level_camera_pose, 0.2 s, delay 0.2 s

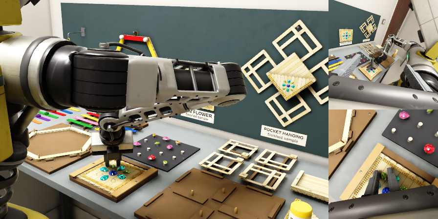R -144 456 860, -9 87 49, 98 0 18, 21. L -475 54 834, 97 22 -7, -5 -12 -99, 110. Base. Camera 1288, 1 32 95, 100 -2 0
R464614465491587549598500518021 L381514458597522493495488401110 B500500500

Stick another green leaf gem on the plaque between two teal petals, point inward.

R464612465491587549598500518027
